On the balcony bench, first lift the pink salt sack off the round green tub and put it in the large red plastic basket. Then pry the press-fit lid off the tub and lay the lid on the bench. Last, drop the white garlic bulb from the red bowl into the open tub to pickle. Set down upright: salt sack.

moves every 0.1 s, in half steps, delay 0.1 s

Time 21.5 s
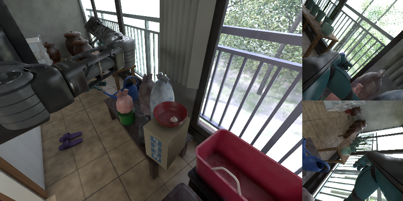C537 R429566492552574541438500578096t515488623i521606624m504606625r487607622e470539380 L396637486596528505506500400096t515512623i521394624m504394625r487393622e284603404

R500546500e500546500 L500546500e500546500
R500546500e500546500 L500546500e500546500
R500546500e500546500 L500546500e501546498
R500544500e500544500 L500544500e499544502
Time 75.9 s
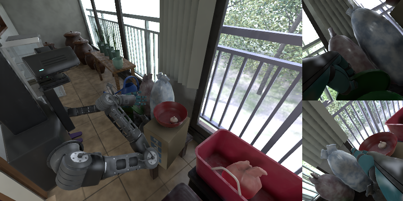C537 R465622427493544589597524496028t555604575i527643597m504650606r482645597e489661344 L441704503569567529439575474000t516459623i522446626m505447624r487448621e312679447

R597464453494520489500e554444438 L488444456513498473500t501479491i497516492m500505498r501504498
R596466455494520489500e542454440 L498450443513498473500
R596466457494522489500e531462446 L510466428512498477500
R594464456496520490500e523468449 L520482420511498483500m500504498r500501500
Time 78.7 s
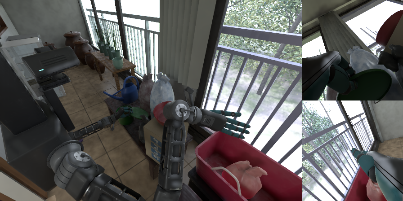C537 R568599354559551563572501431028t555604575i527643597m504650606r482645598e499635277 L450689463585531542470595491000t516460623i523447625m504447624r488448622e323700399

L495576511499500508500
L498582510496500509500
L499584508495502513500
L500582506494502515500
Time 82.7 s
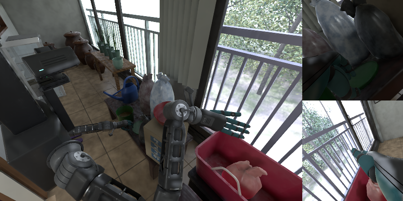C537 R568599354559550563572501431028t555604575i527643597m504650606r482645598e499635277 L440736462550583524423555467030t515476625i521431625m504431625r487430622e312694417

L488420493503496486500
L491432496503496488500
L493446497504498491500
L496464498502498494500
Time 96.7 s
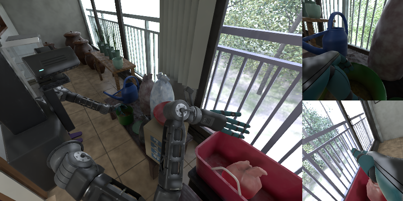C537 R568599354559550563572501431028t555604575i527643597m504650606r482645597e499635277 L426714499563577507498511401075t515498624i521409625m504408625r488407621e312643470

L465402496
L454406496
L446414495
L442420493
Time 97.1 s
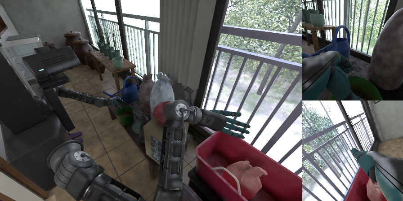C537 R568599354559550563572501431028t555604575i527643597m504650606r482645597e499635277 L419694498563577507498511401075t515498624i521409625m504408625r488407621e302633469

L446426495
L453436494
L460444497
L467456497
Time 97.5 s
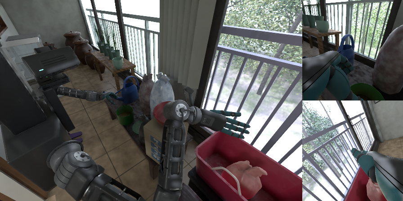C537 R568599354559550563572501431028t555604575i527643597m504650606r482645597e499635277 L408680497563577507498511401075t515498624i521409625m504408625r488407621e289625462

L475466498
L486482498
hold
L500500500
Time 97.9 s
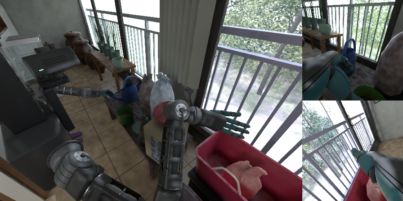C537 R568599354559550563572501431028t555604575i527643597m504650606r482645598e499635277 L403672497563577507498511401075t515498624i521409625m504408625r488407621e283622458

hold
hold
hold
hold
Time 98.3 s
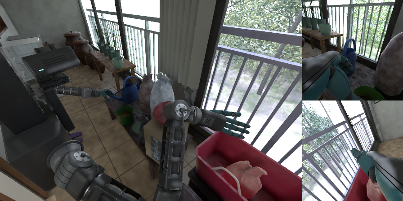C537 R568599354559550563572501431028t555604575i527643597m504650606r482645597e499635277 L403672497563577507498511401075t515498624i521409625m504408625r488407621e283622457

hold
hold
hold
hold
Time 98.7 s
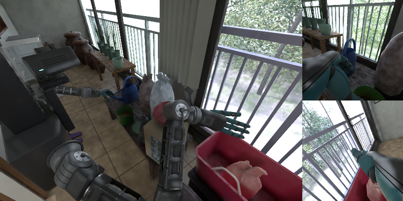C537 R568599354559550563572501431028t555604575i527643597m504650606r482645597e499635277 L403672497563577507498511401075t515498624i521409625m504408625r488407621e283622458

hold
hold
hold
hold
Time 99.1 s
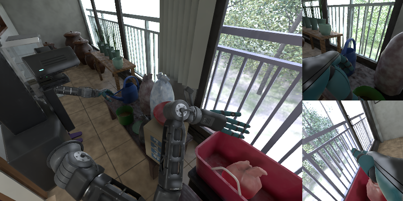C537 R568599354559550563572501431028t555604575i527643597m504650606r482645597e499635277 L403672497563577507498511401075t515498624i521409625m504408625r488407621e283622458

hold
hold
hold
hold
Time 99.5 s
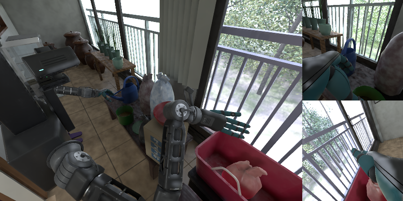C537 R568599354559550563572501431028t555604575i527643597m504650606r482645597e499635277 L403672497563577507498511401075t515498624i521409625m504408625r488407621e283622458

done
